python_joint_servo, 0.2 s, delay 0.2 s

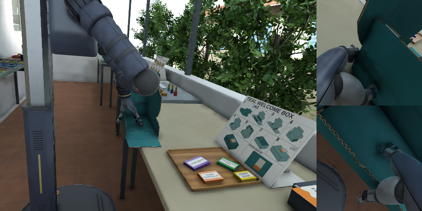R joints 41 30 -99 118 23 -83 89, 260 -48 830, -40 -5 -91, 91 12 -41, 96, tips 15 27 127, 26 141 100, 8 160 93, -17 145 97, -40 123 85. L joints 41 51 -93 80 -10 38 124, 383 130 852, -47 -76 -45, -86 50 6, 70, tips 14 -36 122, 14 -121 115, 1 -121 123, -14 -123 115, -32 -112 97. Torso joints 826. Base. Camera 35 -1048 1234, 37 89 -28, 93 -35 11
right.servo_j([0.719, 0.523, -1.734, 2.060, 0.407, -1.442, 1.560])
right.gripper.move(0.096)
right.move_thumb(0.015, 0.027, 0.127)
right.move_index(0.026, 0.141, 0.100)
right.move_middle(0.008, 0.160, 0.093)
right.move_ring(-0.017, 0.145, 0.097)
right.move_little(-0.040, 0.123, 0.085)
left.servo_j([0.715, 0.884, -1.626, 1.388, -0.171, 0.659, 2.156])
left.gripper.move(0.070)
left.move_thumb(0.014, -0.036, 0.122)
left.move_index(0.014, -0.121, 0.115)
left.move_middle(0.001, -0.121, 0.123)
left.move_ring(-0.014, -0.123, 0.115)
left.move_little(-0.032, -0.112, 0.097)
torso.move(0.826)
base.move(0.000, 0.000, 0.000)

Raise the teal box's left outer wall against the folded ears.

right.servo_j([0.725, 0.519, -1.723, 2.025, 0.477, -1.424, 1.528])
right.gripper.move(0.082)
right.move_thumb(0.029, 0.043, 0.126)
right.move_index(0.026, 0.141, 0.101)
right.move_middle(0.008, 0.155, 0.099)
right.move_ring(-0.018, 0.145, 0.098)
left.servo_j([0.715, 0.880, -1.629, 1.385, -0.172, 0.666, 2.158])
left.gripper.move(0.055)
left.move_thumb(0.016, -0.037, 0.122)
left.move_index(0.013, -0.120, 0.116)
left.move_middle(0.002, -0.115, 0.125)
